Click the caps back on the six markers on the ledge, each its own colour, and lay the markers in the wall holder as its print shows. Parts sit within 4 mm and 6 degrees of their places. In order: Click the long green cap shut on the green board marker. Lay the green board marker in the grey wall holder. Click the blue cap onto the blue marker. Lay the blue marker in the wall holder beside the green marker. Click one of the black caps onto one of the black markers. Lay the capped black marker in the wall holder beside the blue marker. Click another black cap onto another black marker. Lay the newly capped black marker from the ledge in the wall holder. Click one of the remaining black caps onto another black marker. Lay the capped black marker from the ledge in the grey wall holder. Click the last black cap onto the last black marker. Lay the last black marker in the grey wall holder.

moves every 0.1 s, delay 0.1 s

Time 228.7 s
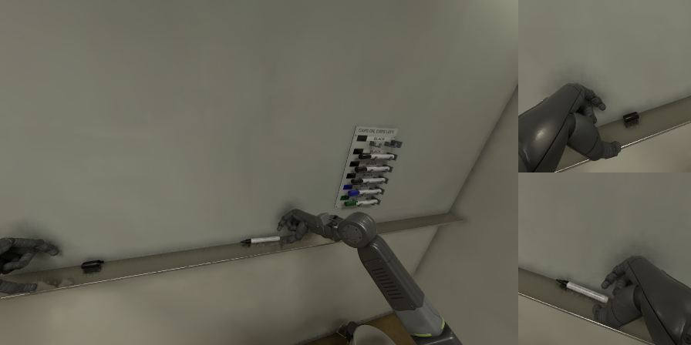C521 R529593359443581511474470592017t515524624i515570625m506544574r490541566l479539560e602607280 L386594319543580542525533409039t515491625i515416626m506457574r490460566l479461560e370556199 E483506

hold
Rt500499500i500501500 L501498500
R496501498499501500500t500493500i500507500 L510500503498500500500
R488503496498502500500t500488500i500512500 L523504508496499499500
R479507495497503500500t500487500i500513500 L533509511494499499500
R475509494497503499500 L535512512493500498500
R476511494497504499500 L526513509495500499500
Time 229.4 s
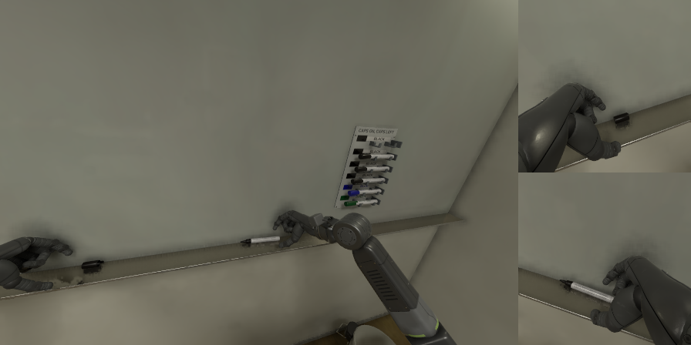C521 R524595358443582510476472593033t515514624i515580626m506544574r490541566l479539560e599608281 L394596322543582538527529408039t515491625i515416626m506457574r490460566l479461560e371553204 E483506

R481510494497504499500 L513512504
R488510496 L504509500i500498500
R495509498499501500500 L501508499i500497499
R500509499 L501505497499500499500
R501508499 L502501493
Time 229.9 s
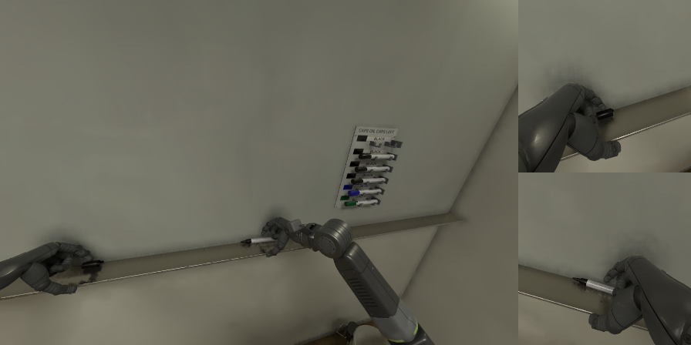C521 R516601356445583509480476595039t515510624i515584625m506544574r490541566l479539560e594611282 L401602324544583534527524407039t515491625i515417626m506457574r490460566l479461560e372551210 E483506

R501505497 L503499490498500500500
R502501494499500500500 L504498488498500500500
R503499492498500500500 L504499488498500500500
R503499491498500499500 L504499488498500499500
R503500491498500499500 L503496492498500499500i499502501
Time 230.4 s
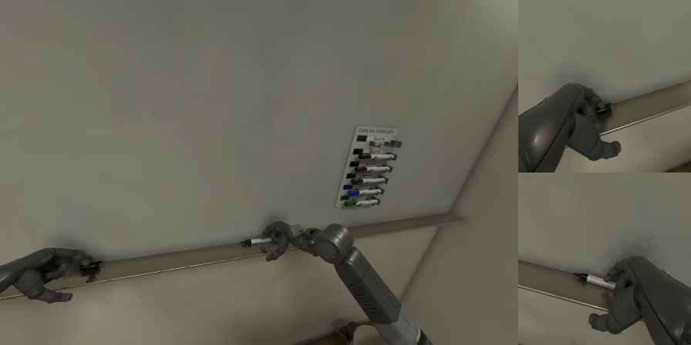C521 R516603355444583508480477595040t515510624i515585625m506544574r490541566l479539560e595612280 L401602320545583532527522406041t515491625i515413625m506457574r490460566l479461560e371551206 E483506

R503500491498500499500i499498500 L502490496
R502498495498500500500 L499487507i500501500
R501494500 L496491518
R499494506 L496500520501500501500
R497497510 L497507511503500501500
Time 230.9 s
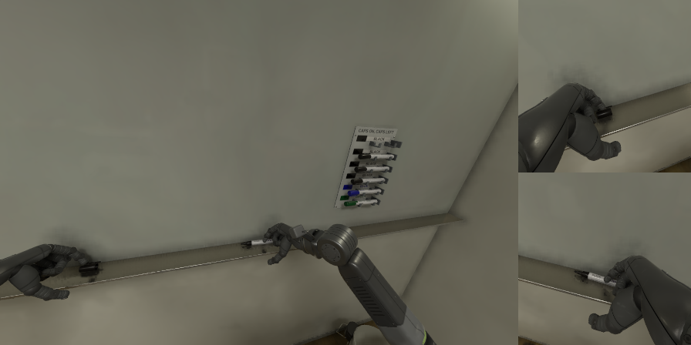C521 R517602352445583506480480596039t515509624i515584625m506544574r490541566l479539560e596612280 L401599321546583531527520406040t515491625i515416625m506457574r490460566l479461560e371551207 E483506

R497501508 L499509502504500501500
R499503504 L500509499
R501504498499500500500 L501507498500500500500
R503503494 L502503496498500500500i500498500
R504499491498500499500 L503498493496500499500
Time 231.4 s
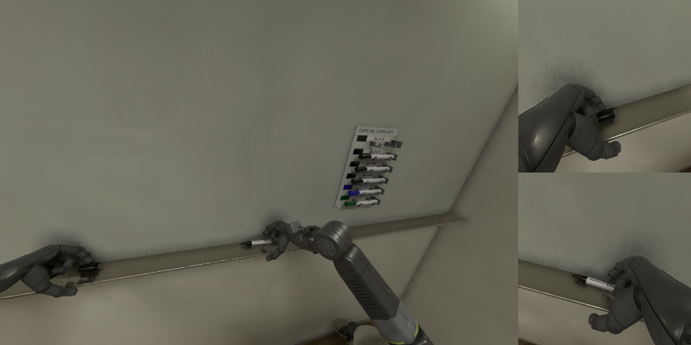C521 R516603355445583506480480596040t515510624i515584625m506544574r490541566l479539560e595611282 L400604324545583534527523407039t515491625i515417625m506457574r490460566l479461560e371552209 E483506

R504499490497500499500 L503496492496500499500
R503499491i500499500 L503496492496500499500
R503500491497500500500 L503497493496500499500
R505497493 L500495494497500499500
R508493497i499497500 L496490495
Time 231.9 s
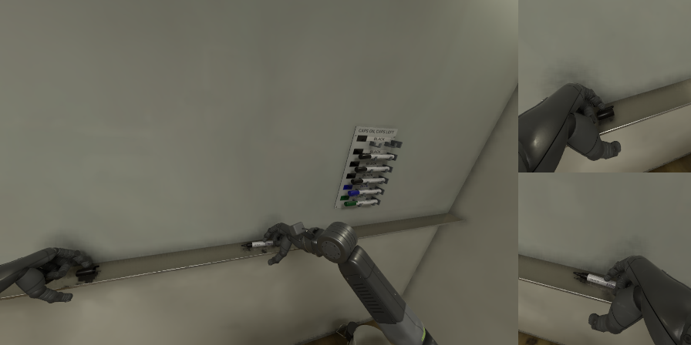C521 R517602351446584503480483597041t515510624i516587625m506544574r490541566l479539560e596611281 L401603320546584528527517405040t515491625i515415625m506457574r490460566l479461560e371552208 E483506

R514490502497500499500i499497500 L489487492498500500500e499497492
R521486506495500499500i500499500 L483484487495500499500
R519488505496500499500 L484487487495500499500
R510494502i500501500 L492492492
hold
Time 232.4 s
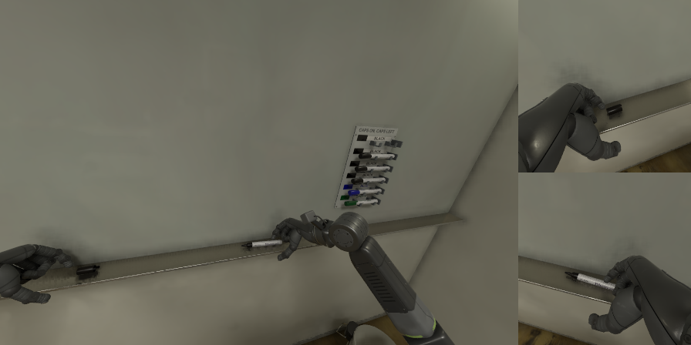C521 R525598352447585498480489597039t515510624i515583625m506544574r490541566l479539560e600607282 L396598315547585523528511405040t515491625i515415625m506457574r490460566l479461560e371551203 E483506

hold
hold
hold
R498498501t500503500i500497500 L503498504t500498500i500504500
R495497503t500509500i500491500 L505498508501499500500t500492500i500509500
R491497506501500500500t500512500i500488500 L507497512501498500500t500489500i500512500
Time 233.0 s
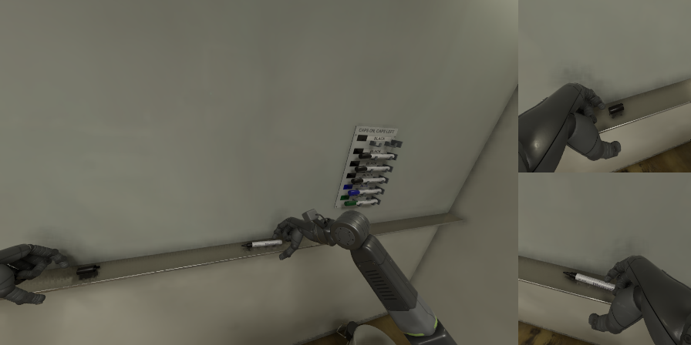C521 R525598352447585498480489597039t515510624i515584625m506544574r490541566l479539560e599606282 L395597315547585523528510404039t515491625i515416625m506457574r490460566l479461560e371551203 E483506

R490498506t500511500i500488500 L508498514501498500500t500490500i500512500
R490497506t500509500i500488500 L509497515t500491500i500511500
R490498506501500500500t500508500i500494500 L509499514501499500500t500491500i500505500
R490499507502500500500t500504501 L508500512502498500500t500497500i499505500
R490500507t501502500i501494499l500500499 L506503509t500496500
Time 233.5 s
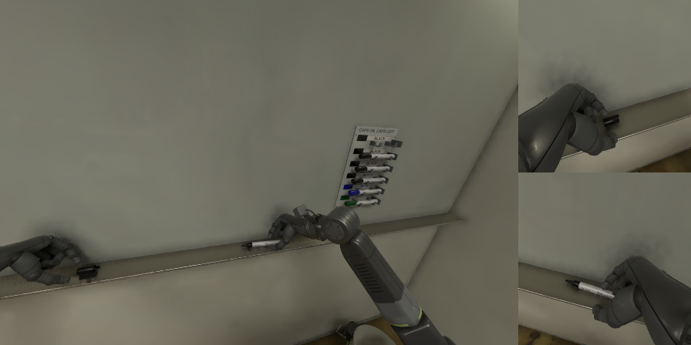C521 R520597355447585499480488597015t515525624i515567626m506544574r490541566l479539560e595606286 L399597323547585525530511405017t515476625i515432625m506457574r490460566l479461560e372549210 E483506

R491501505502500501500i500498500l501500500 L503506504t500497499i500504499
R494502504t500502500i500498500l501500500 L501508501t501492498i502508498m500500498r500499498l500499498
R497505502t500506499i500496499m500500499r500500499l500500499 L501509499t500499500i500501500m500499500r500499500l500499500
R499507500t500501500i500499500m500500501r500500501l499500500 L501507499i500498501m500500501l500500501
R500509499t500501500i500501500m500500501 L501505499498499500500i499496501r500500501l500501501
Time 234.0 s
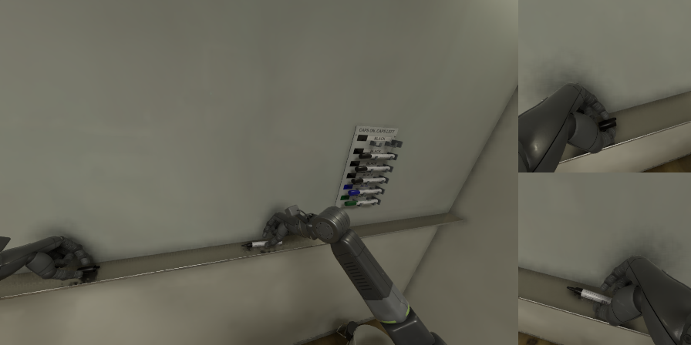C521 R516598358447584501480486597010t515529624i515563625m506544574r490541565l479539559e592607287 L400600325547584527531512406007t515469623i516438624m506457573r490459565l479460559e373549213 E483506

R501509499r500500501l500500501 L501501498495499499500
R501505499498500500500t500499500 L502498496494500498500
R501501498495500499500 L502498494494501498500e501497501
R502498496494500498500 L502498493495500498500e501495500
R503498494493500498500 L502497493495500499500
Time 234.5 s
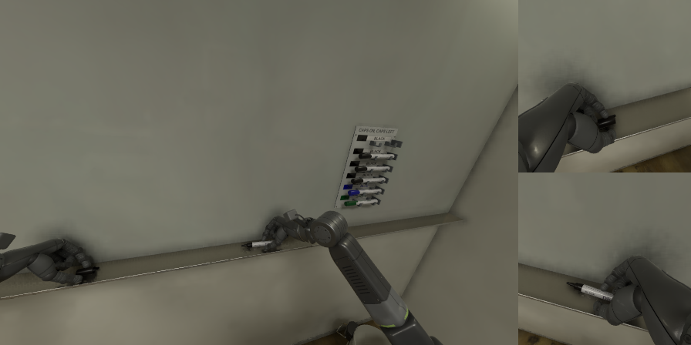C521 R516602358447585498480489597010t515529624i515564625m506544575r490541566l478539560e591608286 L401602324549585521532505405012t515472625i515434625m506457575r490459566l478461560e373549214 E483506

R503499493493500498500 L502495496496500499500
R502497494493500499500i499500500 L500492501i499501500
R501494497 L499497505
R500492500498500500500 L498504507
R499496504 L499507505501500501500
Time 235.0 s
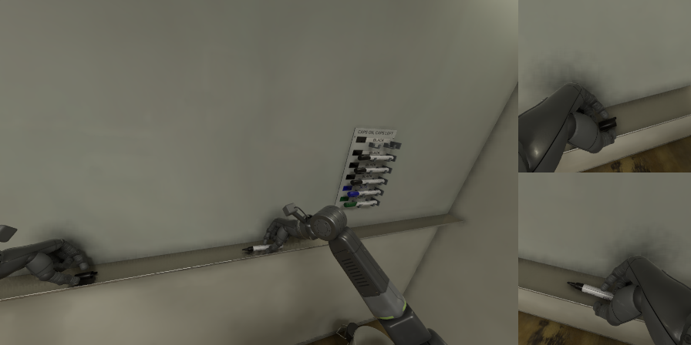C521 R516602356449585489480500598010t515529624i515564625m507544575r490541566l478539560e591606289 L401601324550585516532500405011t515472625i515435625m506457574r490459566l478461560e373548215 E483506

R499503507 L499506502502500501500
R500507505501500500500 L501505499
R501506501502500500500 L501506498
R501505499500500500500 L501504498
R501505499498500500500
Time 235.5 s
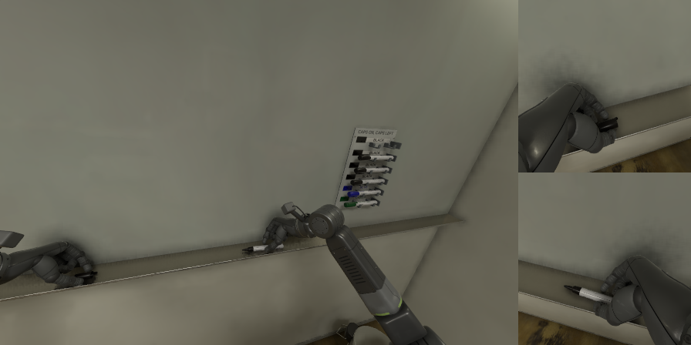C521 R516603358449585490479500598010t515529624i515564625m507544575r490541566l478539560e590606289 L400604325549585518532502405011t515472624i515435625m506457574r490459566l478461560e373550216 E483506

R500504499
hold
hold
Rt499501500i500498500 Lt499498500i501503500
Rt500503500i501495500 Lt499496500i501505500
Li501505500
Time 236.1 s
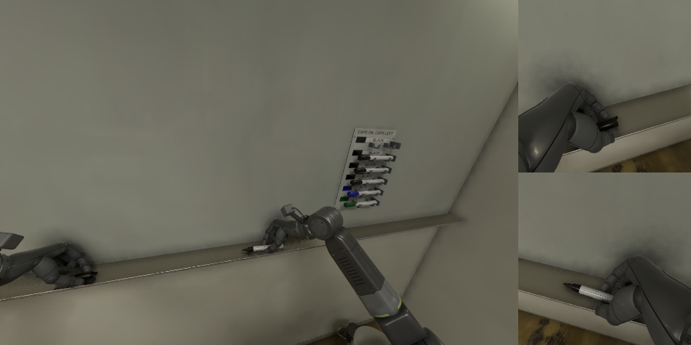C521 R516605358449585488479501598009t515530624i515564625m507544575r490541566l478539560e589606289 L400605325549585518532502405010t516471624i515435626m506457574r490459566l478461560e373550217 E483506

R501500499t500503500i500495500 Lt499495500i500506500
Rt500503500i500495500 Lt499498499i500503499
Rt500501500i500498499 Lt500493498i501507498m500500498r500500499l501499499
Rt500505499i501494498m500500498r500500498l500500498 Li501507497m500500497r500500497l501500497
Rt501510497i502490496m500500497r500500497l501500497 L501501499499500500500t499491498i501507498
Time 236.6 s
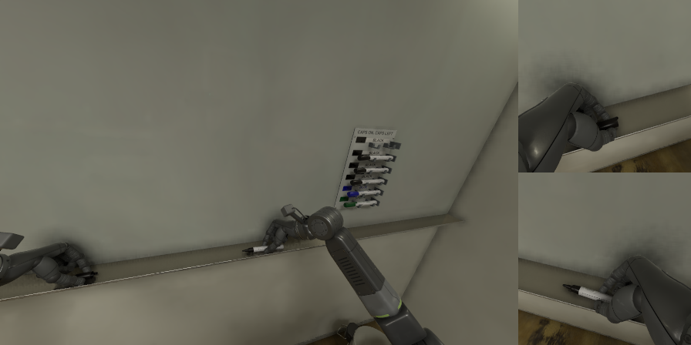C521 R516605358449585488479501598004t515532624i516559626m507544575r490541566l478539560e589606289 L400605325549585518532502405006t516469624i516440626m506457574r490459566l479461559e373550217 E483506

R500499499 L501500499t499491498i501508498m500500497r500500497l500500497
R500497499t501512497i502489497m500500497r500500497l501501497 L501498499t499490497i501509497m500500497r500500497l500500497
R501493499t500510497i501491497m500500497r500500497 L501494499t500489497i502511497m500500497
R501487498500500500500t500506498i500494498m500500497l500500498 L501488498t501488496i502512496m500500497r500500497l501499498
R501482498501499500500t500504499i500496499m500500497r500500497l500500498 L501483497502500500500t501492498i501508498m500500497l501499498
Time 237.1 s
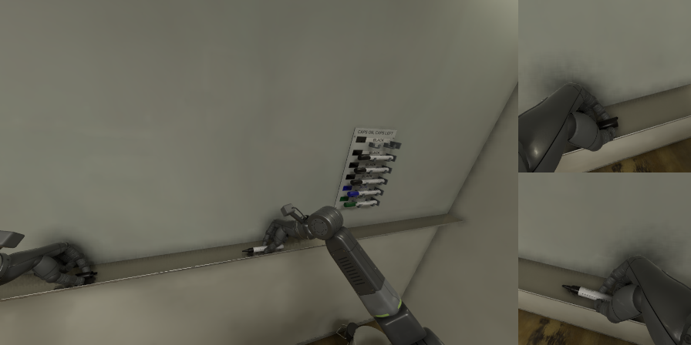C521 R516604357449585488479502598003t515533624i516558625m507544570r490541562l479540556e589606289 L400604325549585517532500405005t515468624i516440625m506456569r490460561l479461555e373550216 E483506

R502483497507498502500m500500497l500501498 L501483496507501502500t500495499i500505499m500500497r500499498
R503486497514496504500t501505499r499501498 L501485496513502504500i500505498m500499498l500499499
R503488496518496505500 L501487495516503505500t501495499l500499500e496503483
R503488496518496504500 L501488495516504505500
R502492497512497503500 L501492497511503503500
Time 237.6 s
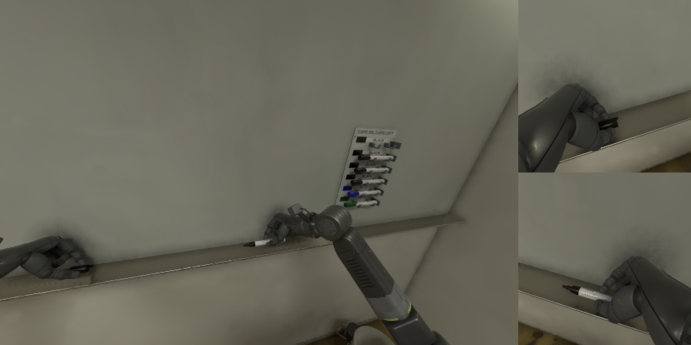C521 R517597357446584499475485596004t515533624i516559626m507544567r490541559l479541553e592607287 L400597324546584529529516406006t515468625i516440625m506456566r490459559l479459553e372550210 E483506

hold
Lm500501501r500500501l500500501
hold
hold
R496498497498500500500 L516495501498500500500
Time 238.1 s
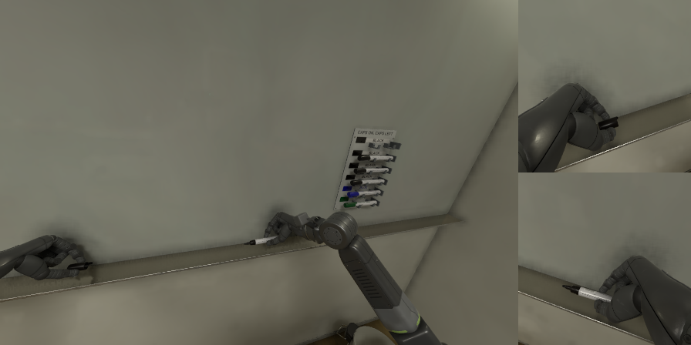C521 R517596357444583506473475593004t515533624i516559626m507544567r490541559l479541553e594608284 L400596324545582535526526407006t516468625i516440625m506456567r490459559l478459554e371551208 E483506

R491498495497500499500 L533492504496500499500
R486499495496500498500 L549491509496500499500t500493498
R484500495496500499500 L555495511495499499500t500494499i501505499e511481532
R482500495495500499500 L558497514495500499500e515482538
R483501495495500499500 L558498515495500499500e516485540
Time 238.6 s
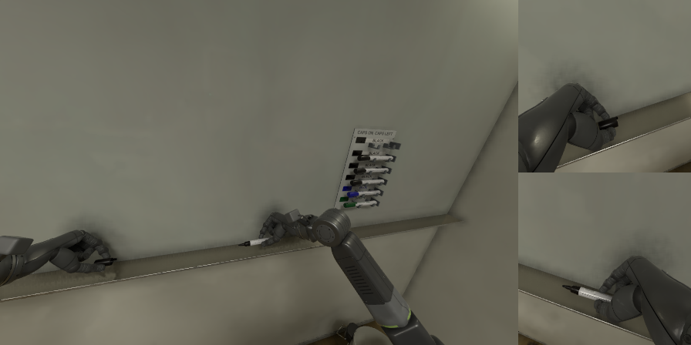C521 R512595355445584502473480594004t515533624i516559626m507544567r490541559l479541553e591608287 L417594327546583531527520406005t516468624i515439625m506456567r490459560l478459554e374545216 E483506

R482501495496500499500 L558499516496500499500e519490543
R482502495496500498500 L558501516496500498500e523493543
R482502496496500499500 L557503517496500498500e525495543
R483502496496500499500 L556503518496500498500e529497544
R483505496495500499500 L556507519496499499500e533500545
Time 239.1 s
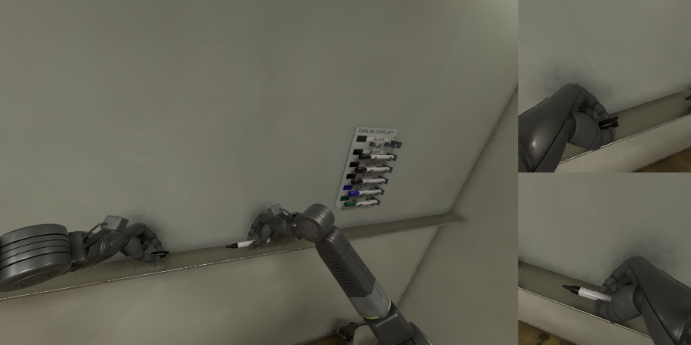C521 R503596353447585496473488595004t515533624i516559626m507544567r490541559l479541553e583606291 L445594335548585524527512404005t516468625i516439626m506456567r490459560l478459554e384539236 E483506

R484505498495500498500 L552509520496499499500e535501542
R487506499495500499500 L543512518496500499500
R491507500496500499500 L531514516496500498500
R495508499 L516513509
R498510499 L506512502
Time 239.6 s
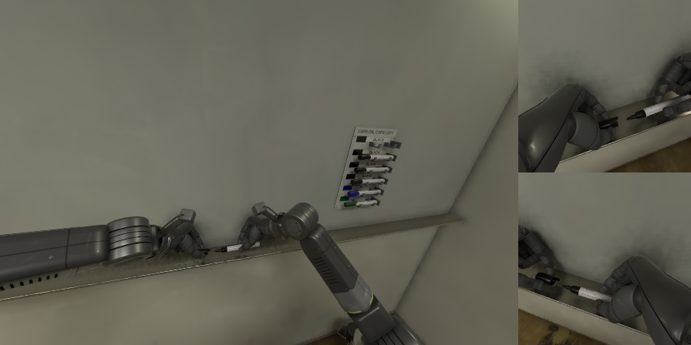C521 R495600352449585488473497596004t515533624i516559626m507544567r490541559l479541553e577606293 L469600344549585517527504404005t516468625i516439626m506456567r490459560l478459554e400540255 E483506

R499510498 L500510498500500500500
R500507499 L499507498
hold
hold
R500499499 L500499499
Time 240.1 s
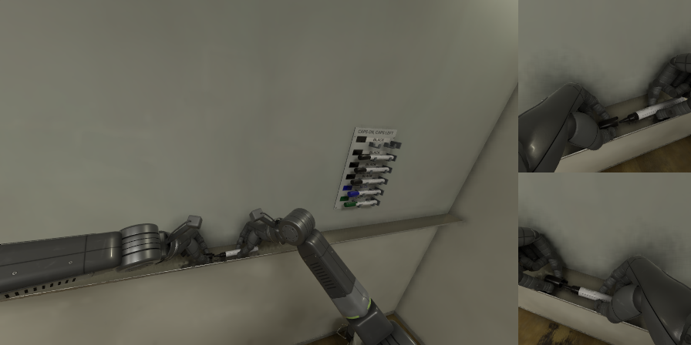C521 R495604352449585488472497596004t515533624i516559626m507544567r490541559l479541553e577608292 L470604345550585517527503404005t516468625i516439626m506456567r490459560l478459554e401544257 E483506

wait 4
R499498499
hold
hold
hold
R498498498500501500500 L502499499
R496498497500503500500 L504499499
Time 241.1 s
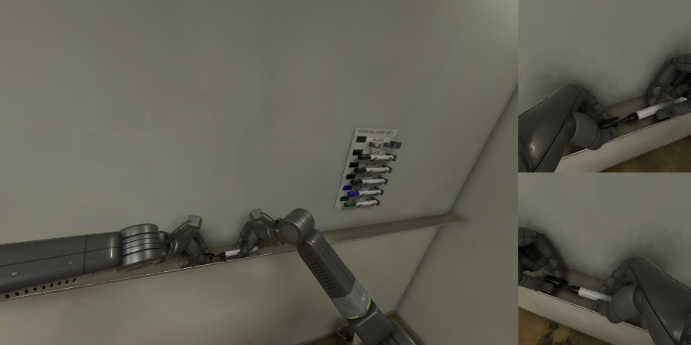C521 R495604352449585488473497596004t515533624i516559626m507544567r490541559l479541553e577608292 L470604345550585517527503404005t516468625i516439626m506456567r490459560l478459554e401544257 E483506

R495498497 L506499499
R495498497 L506499500
R495498498 L505499501
R494499498 L505499501
R494499498 L505499500
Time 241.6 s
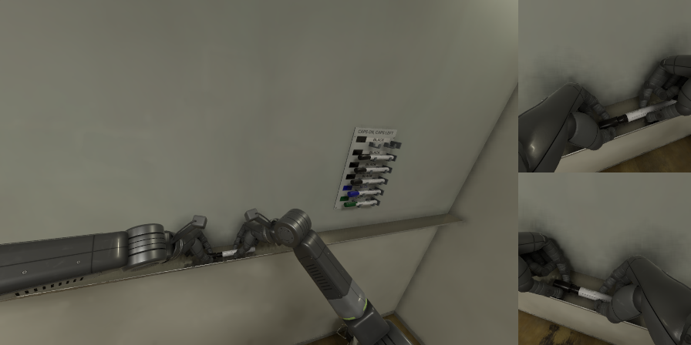C521 R492604351449585489475497597004t515533624i516559626m507544567r490541559l479541553e575608292 L473604345550585517527503404005t516468625i516439626m506456567r490459560l478459554e402544258 E483506

R495499497 L505499500t501495498e506498504
R497498498
hold
hold
Rt501506498i501494498 Lt502494499i501507498
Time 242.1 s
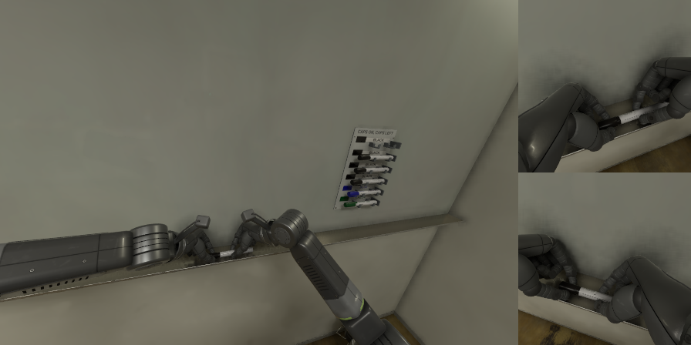C521 R491604351449585489475497597004t515533624i516559626m507544567r490541559l479541553e574608292 L474605346550585517527503404005t516468624i516439626m506456567r490459560l478459554e404543259 E483506

Rt501507498i501493498m500500499 Lt502492498i501508497m500499499r500499499l500500499
Rt501504499i501497499 L501498499t501496499i501504499m500500499r500500499
R500498499t500500501i500501500m500500501 Lt499500500i500499500m500501500r500501500l500500501
R500497498501500500500t500499500i500501500m500500501 L501497499501500501500t500501500m500501501r500501501l500500501
R500497497503500501500t500498500i499502500 L501497498503500501500t500502500i500498500
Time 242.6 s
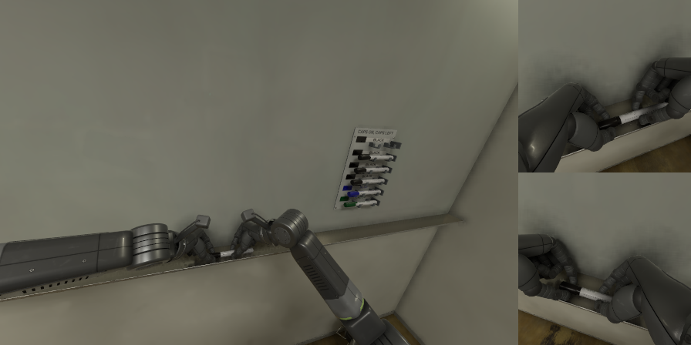C521 R491604350449585489475497597005t514532625i516559626m507544567r490541559l479541553e574608292 L475604346550585517527503404006t516468624i516438626m506457566r490459559l478459554e404543259 E483506

R502496495506499501500t500497500i499502500 L500495495506500502500t500502500i500498500
R504494492508498502500t500496500i499503500 L500494491508500502500t500503500i499497500
R505492490509498501500t501492500i500509500m500500502r500500502l500500502 L501491488508500504500t499508500i499491500m500500502r500500502l500500501
R506492488508499498500t501487500i500514500r500498503 L501491487506499506500t499516500i499487500r500500504l501502503
R511493490507501495500t501484500i500518500r501498503 L499493487504499508500t500520500i500483500m500500502r500500504l501501503
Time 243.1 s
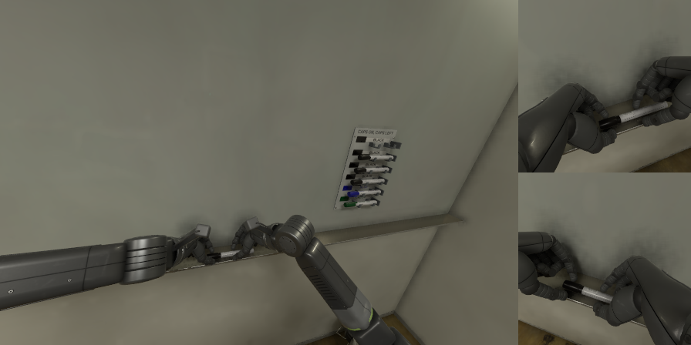C521 R492602348447585498473486595014t515526624i515566626m507544568r490541560l478541554e577610290 L475602343546585526527515405015t515474624i515432626m506457568r490459561l478459555e401545257 E483506

R519496494505502493500t500485500i500516500m499500502r500499503l500500502 L496497488501499508500t500514500i500486500m500500502r500501503l501501503
R527500498504502492500t500491500m499499505r500500502 L492500487499498509500t500507500m500500505r500500502l500500502e503486498
R534501499504501491500r500500502 L490501485498498509500r500500502l500500502e502487497
R535501499503501491500r500500502l500500502 L491500485498498509500e502488497
R531499498503502491500 L492500487498498509500
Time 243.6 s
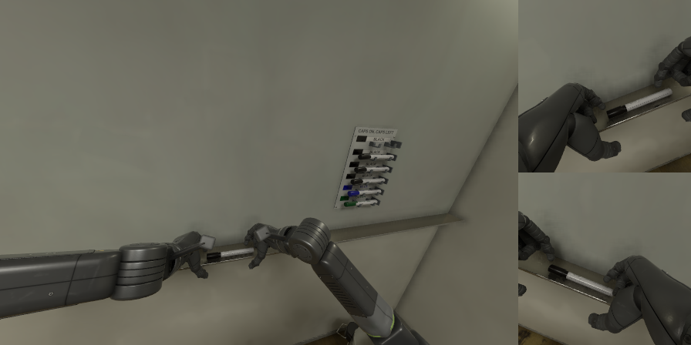C521 R505601346459591507473481594039t515510625i515584626m506543573r490539564l478541557e586609288 L471601336532591527527519406040t515491624i515415626m506457573r490460566l479461559e401539256 E483506

R520502498502501493500r500501502l501498503 L495502490498499508500
R509505499502501496500 L497505495
R502507500l500499501 L499507498
R499508499 L499508499
R499506499 L500505499
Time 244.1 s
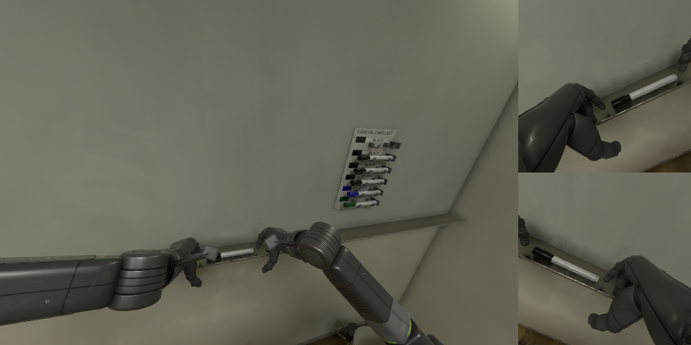C521 R512604346467594510474480594039t515509625i515584626m506543574r490540566l478539560e592607286 L469604334523594526527519406040t515491624i515415626m506457574r490460566l479460559e402538256 E483506

Rl501500500 L500502499
hold
R500499499
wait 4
L499499498
hold
hold
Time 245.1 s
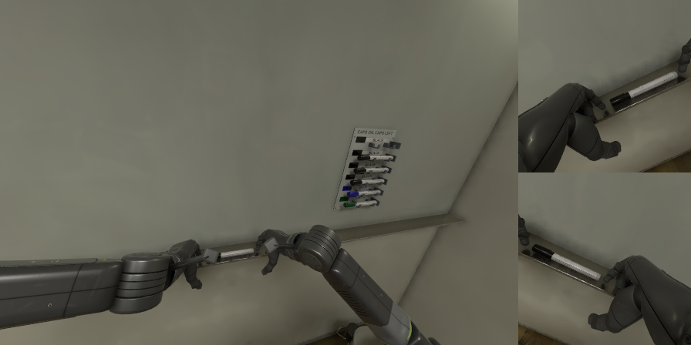C521 R512606346467594510474480594039t515509625i515584626m506543574r490540566l479539560e592608285 L469605334523594526526520406040t515491624i515415626m506457574r490460566l479460559e401539256 E483506

hold
R498499498500499500500 L505498501
R495499497 L511498502501499500500
R493499496 L513499502
R492498497 L509499502
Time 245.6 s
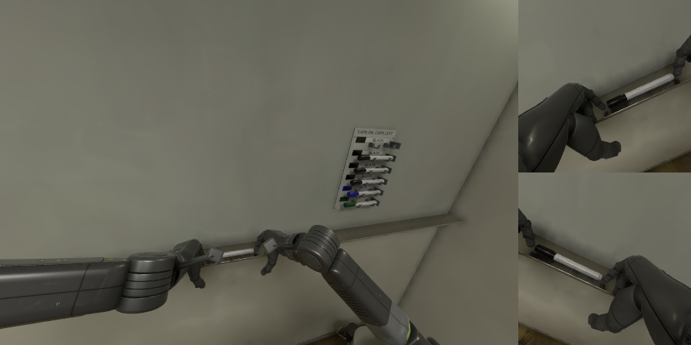C521 R511606346466594510473480594039t515509625i515584626m506543574r490540566l479539560e592608285 L472605334523594527527520406040t515491624i515415626m506457574r490460566l479460559e403539257 E483506

R493498502 L503498506e506498504
R494498508 L499498510e505498503
R494499511 L498499512i501501500
R494498512 L498499512i502501500
R494499511 L498499511
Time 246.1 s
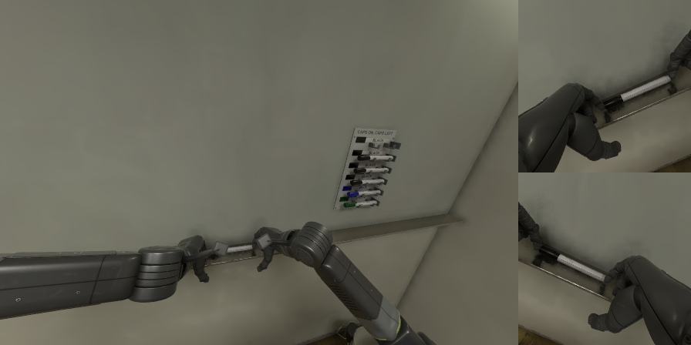C521 R508606349467594510473481594040t515509625i514585625m506543574r490540566l479539560e589608287 L472605339523594527528520406040t515491624i514415625m506457574r490460566l479460559e406539259 E483506

R493499510 L499498511i502501500
R492499505 L503498508i502501500
R490499499i502499500 L508499504i503501500
R488498495i503499500 L511499502
R487499494 L513499501
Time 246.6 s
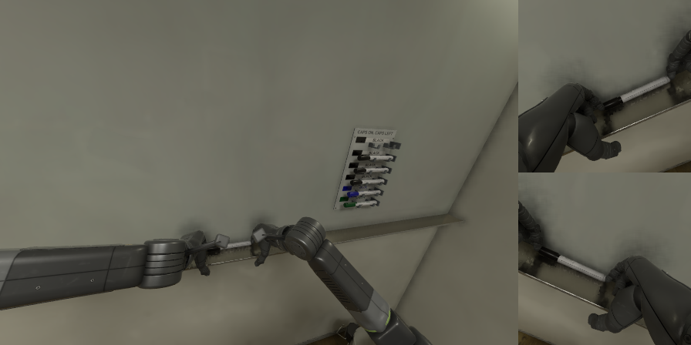C521 R507606353467594510475481595041t515509625i512586625m506543574r490540566l479539560e586607289 L471605343522594527529520407039t515491624i513416625m506457574r490460566l479460559e407540261 E483506

R486499494i505496501 L514498501i505500501
R486499494i506495501 L515498501
R486499494i506494501 Li506500501
Ri507494501 L514499500
R491500493i507494501 L510499498i507499501e501498500
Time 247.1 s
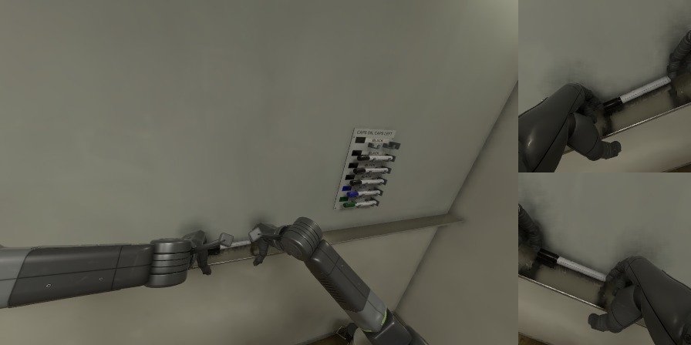C521 R506605354468594512478481595041t515509625i512587625m506543574r490540566l479539560e584608290 L472605344520594528532520408039t515491624i513417625m506457574r490460566l479460559e409540262 E483506

R496500493i508493501 L506499495
R500500494 L502498494i508500501
R503499495i508493501 L499498493
R503498496 L498498494i507503501
R504498498 L497499495
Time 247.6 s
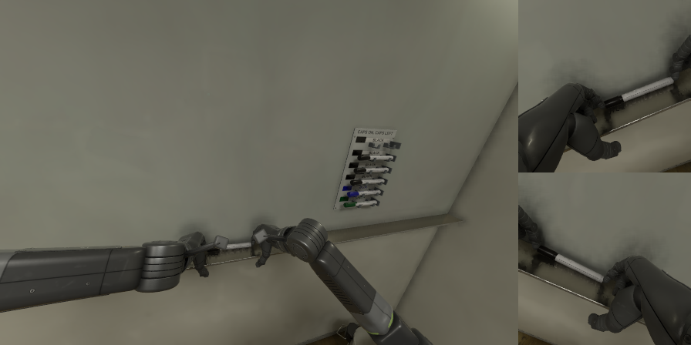C521 R508606352467594511475481595038t515509625i517581626m506543574r490540566l479539560e587608289 L471605341522594527530520407041t515491624i517414625m506457574r490460566l479460559e407539260 E483506

R504499499i503500500 L496499496
R504499500i503501500 L495499497i503502500
R503499500i501503500 Li501501500
Ri498503500 L498499498i498500500
Ri496504500 Li496499500
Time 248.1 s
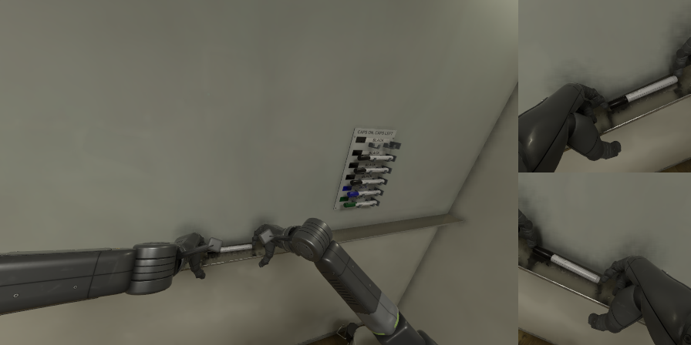C521 R510606352466594510473480594038t515510625i521581626m506543574r490540566l479539560e589607288 L469605341523593527527520406039t515491624i521417626m506457574r490460566l479460559e404540259 E483506

Ri495503500 Li495499500
hold
hold
R500493499 L498491499t500495500i499504500
R501487499 L494483497501501499500t500490500i499510500
